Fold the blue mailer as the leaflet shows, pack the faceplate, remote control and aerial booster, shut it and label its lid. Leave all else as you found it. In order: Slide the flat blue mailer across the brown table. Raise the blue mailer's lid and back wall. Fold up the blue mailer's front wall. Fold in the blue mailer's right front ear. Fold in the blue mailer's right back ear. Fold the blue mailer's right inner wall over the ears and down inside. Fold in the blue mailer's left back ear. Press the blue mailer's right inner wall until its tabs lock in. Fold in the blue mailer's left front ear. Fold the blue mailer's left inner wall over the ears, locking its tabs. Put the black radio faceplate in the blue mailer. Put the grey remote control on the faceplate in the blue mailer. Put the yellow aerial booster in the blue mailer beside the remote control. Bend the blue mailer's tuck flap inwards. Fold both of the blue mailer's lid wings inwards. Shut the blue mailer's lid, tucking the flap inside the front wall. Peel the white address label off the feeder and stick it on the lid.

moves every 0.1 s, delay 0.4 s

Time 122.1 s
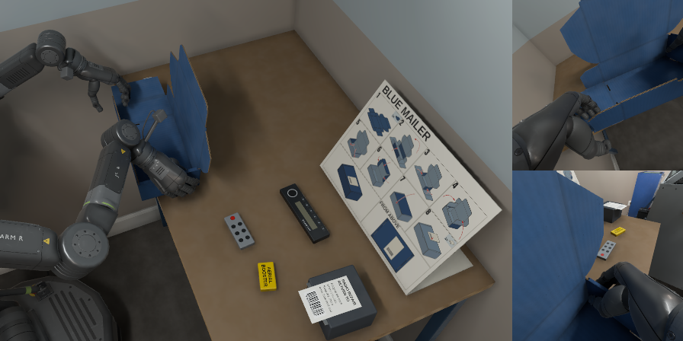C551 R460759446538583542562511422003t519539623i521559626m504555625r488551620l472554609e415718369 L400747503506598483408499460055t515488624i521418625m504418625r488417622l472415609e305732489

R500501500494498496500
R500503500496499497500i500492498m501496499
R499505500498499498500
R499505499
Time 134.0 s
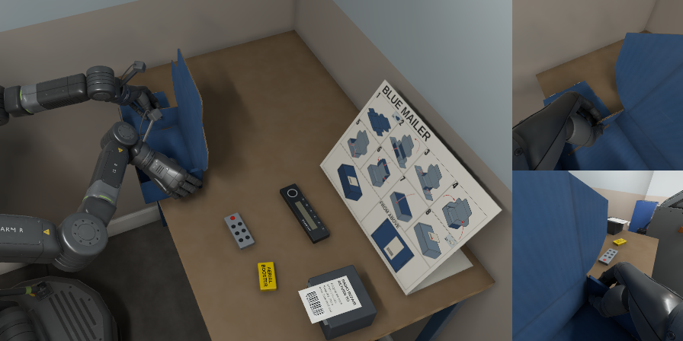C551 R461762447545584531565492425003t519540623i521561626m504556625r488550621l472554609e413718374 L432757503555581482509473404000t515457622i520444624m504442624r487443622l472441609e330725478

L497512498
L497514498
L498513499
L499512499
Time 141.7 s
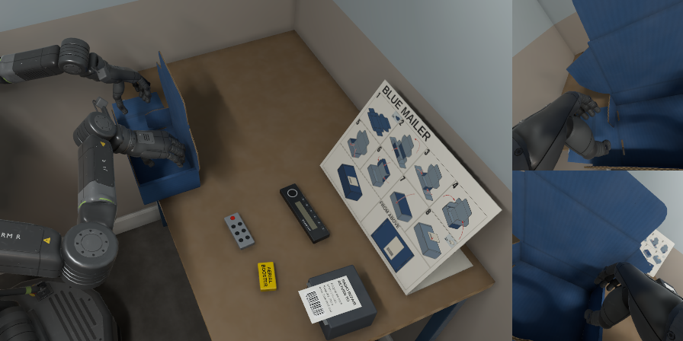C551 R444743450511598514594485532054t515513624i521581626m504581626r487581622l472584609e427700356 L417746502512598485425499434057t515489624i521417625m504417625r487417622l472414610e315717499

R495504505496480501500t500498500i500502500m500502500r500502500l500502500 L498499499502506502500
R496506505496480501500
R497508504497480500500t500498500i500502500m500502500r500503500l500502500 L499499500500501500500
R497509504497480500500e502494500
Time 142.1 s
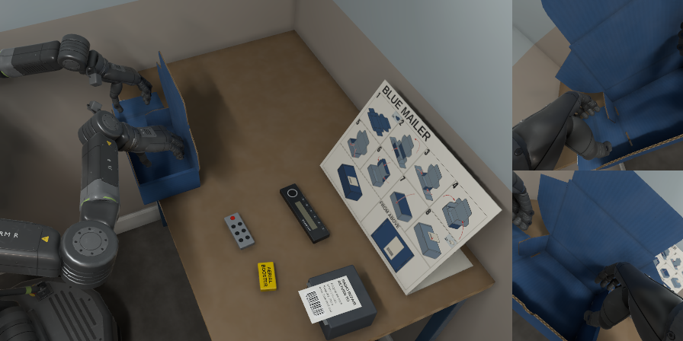C551 R441743452506600508579491560058t515510625i521583626m504583626r487584622l472586609e428696354 L415746502502600493410499456061t515491624i521415625m504415625r487414622l472412610e315714501

R496509505497480500500t500497500i500503500m500503500r501503500l501502500e502494501
R496508505497480500500e502494504
R496510505497480500500r500501500
R497518504498482500500
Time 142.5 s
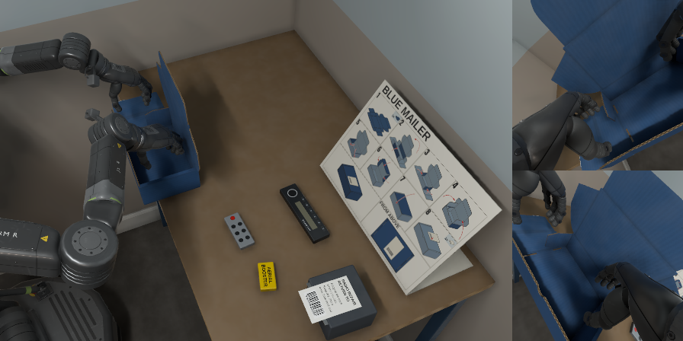C551 R440746454504600504562495578061t515509625i521585626m504585625r487586622l472588609e429695354 L415746502501600494409499460062t515492624i521415625m504415625r487414622l472412610e315714502

R498528504499484500500
R498536502499488500500
R499534502500492500500
R499529500500496500500
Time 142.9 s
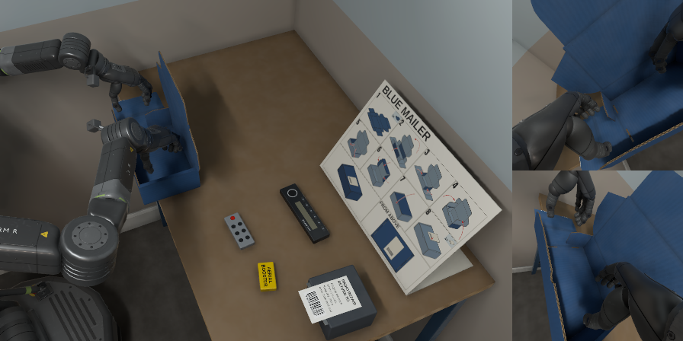C551 R439750456503600500538499593066t515506625i521587626m504588625r488588622l473589609e430692355 L415746502501600494409499460062t515492624i521415625m504415625r487414622l472412610e315714502

R499522500
R499515499
R499516498
R499516497t501501500i500503500
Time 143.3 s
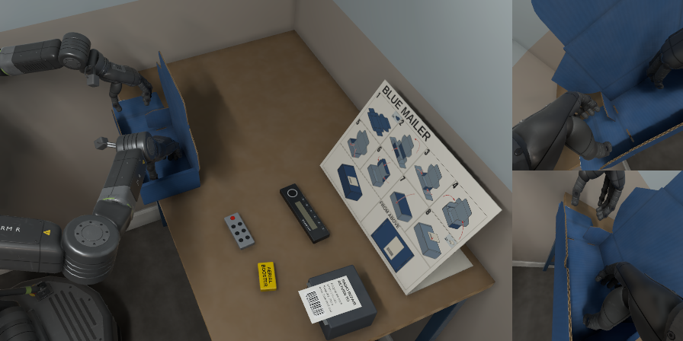C551 R438763457503600499521500598067t515506625i521588626m504588625r487588622l473589609e428697358 L415746502501600494409499460062t515492624i521415625m504415625r487414622l472412610e315714502

hold
Ri500505500m501501500
Rt502503501i500506500
Rt502504501m500502500
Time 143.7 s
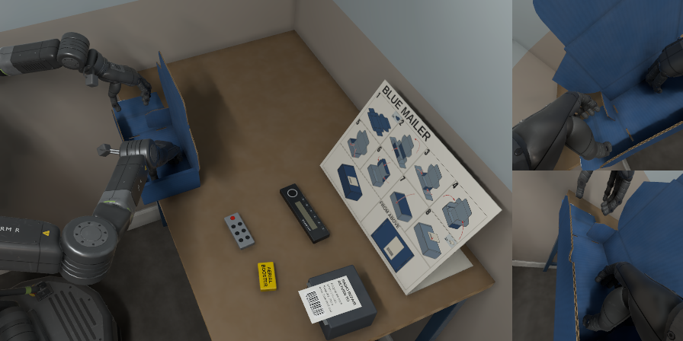C551 R439767458504600500519499598068t514504624i521585625m504587625r487588622l473589609e427699359 L414746502501600494409499460062t515492624i521415625m504415625r487414622l472412610e315714502

Ri500507500
Rt502504501m500501500
Ri500508500 L502500501
Rt502505500 L503500502
Ri500508499m500499500
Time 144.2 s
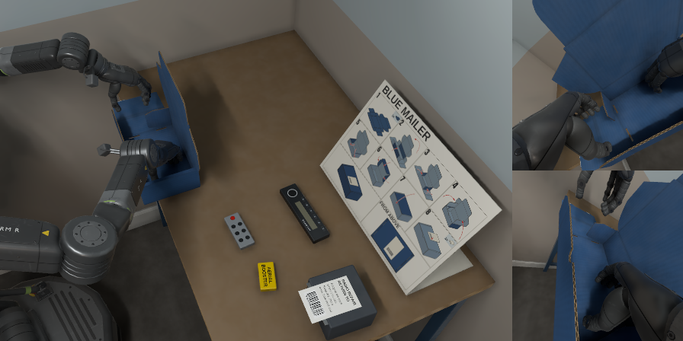C551 R438767458503600500519499598068t514504624i521585625m504589625r487588622l473589609e427699359 L415746502501600494409499460062t515492624i521415625m504415625r487414622l472412610e315714502

Rt503505500i500509499
hold
Ri500500501
Rt503507501i500495501 L496501500t500499500i500501500m500501500r500501500l501501500
Ri500494500 L486501501499500499500
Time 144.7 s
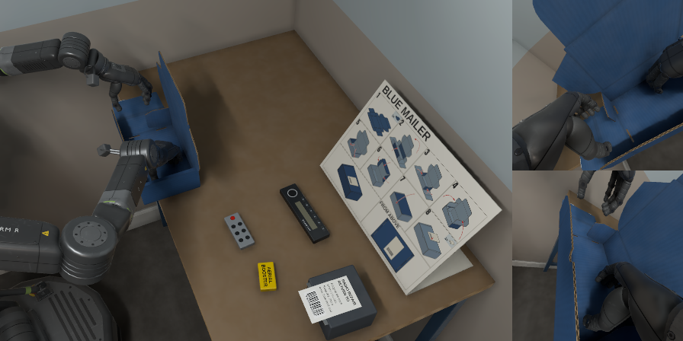C551 R439767458503600500519499598071t514504624i521592625m504588625r487588622l473589609e427699359 L415746502501600494409499460062t515492624i521415625m504415625r487414622l472412610e315713502

Ri500498500 L476506503497500499500t500498500m500500501r500503500l500502500e473504510
Rt501509501i500497501m500500501 L468515506496501499500t500492500i500504500m500502500r500502500
Rt501513501i500495501m500498501 L469527506497501499500t500499500i500501500m500501500r500502500l500502500
Rt501511501i500496501 L480537506t500493500i500504500m500503500
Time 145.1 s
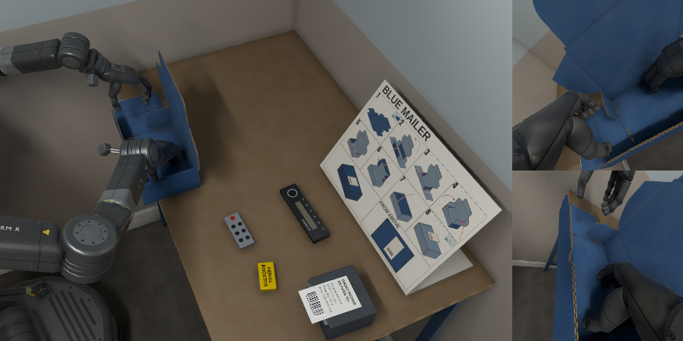C551 R439767458503600500519499598073t514503624i521593625m504587625r487588622l473589609e427699359 L414746502501600494409499460061t515491624i521415625m504415625r487415622l473413610e315714502

Rt501514500i500494500 L497539506499500500500t500502500i500501500
Rt502517500i500493501m500497500 L514532508
Rt502519500i500492501m500496500 L527519508t500503500i500499500
Rt502518500 L536507506
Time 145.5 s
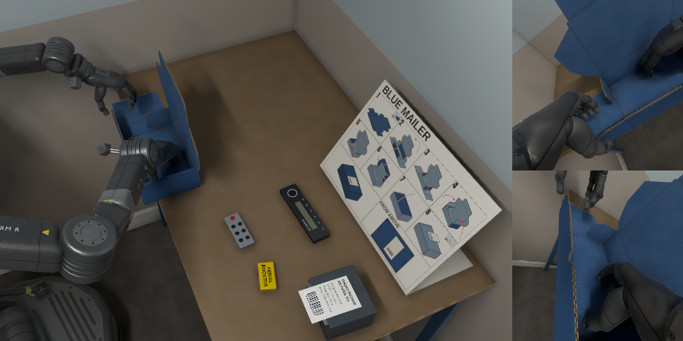C551 R438767458504600500519499598071t514503624i521592626m504588625r487588622l473589609e427699359 L401755504504599490408500460054t515487624i521418625m504417625r487417622l473416610e300718504

Rt502517500i500493500m500498500 L537502500t500501500i500498500m500498500r500499500l500498500
Rt502515500i500494500 L533499492t500501500
Rt502514500 L525499485t501503500i500496500m500496500r500496500l500497500
Rt502512500i500496500m500501500 L517499479l500497500
